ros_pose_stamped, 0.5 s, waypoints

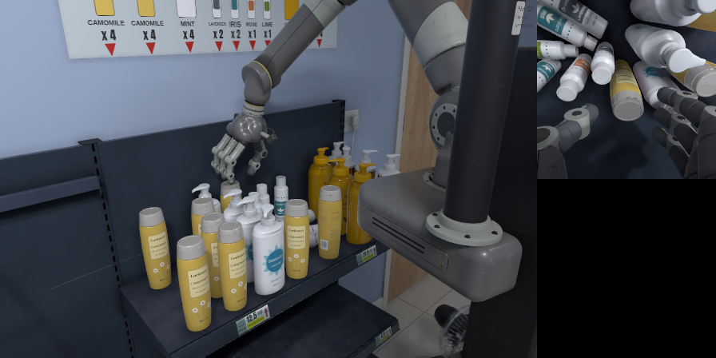R 627 224 260, 19 21 -96, -34 93 13, 76, tips 0 -51 176, 30 49 178, 0 49 178, -30 49 178. Base. Camera -368 568 601, 86 -38 -33, -41 -91 -3
pose: {position: {x: 0.6275, y: 0.2237, z: 0.2599}, orientation: {x: -0.162, y: 0.976, z: 0.087, w: 0.113}}
gripper: {position: 0.0761}
thumb: {thumb_x: 0.0000, thumb_y: -0.0505, thumb_z: 0.1759}
index: {index_x: 0.0303, index_y: 0.0485, index_z: 0.1779}
middle: {middle_x: 0.0000, middle_y: 0.0489, middle_z: 0.1782}
ring: {ring_x: -0.0303, ring_y: 0.0485, ring_z: 0.1779}
base: {forward: 0.0000, left: 0.0000, turn_left: 0.000}

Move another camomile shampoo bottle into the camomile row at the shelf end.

pose: {position: {x: 0.6393, y: 0.2154, z: 0.2523}, orientation: {x: -0.347, y: 0.923, z: 0.118, w: 0.112}}
gripper: {position: 0.0764}
thumb: {thumb_x: 0.0000, thumb_y: -0.0500, thumb_z: 0.1759}
index: {index_x: 0.0303, index_y: 0.0487, index_z: 0.1778}
middle: {middle_x: 0.0000, middle_y: 0.0492, middle_z: 0.1782}
ring: {ring_x: -0.0303, ring_y: 0.0480, ring_z: 0.1779}
base: {forward: 0.0000, left: 0.0000, turn_left: 0.001}
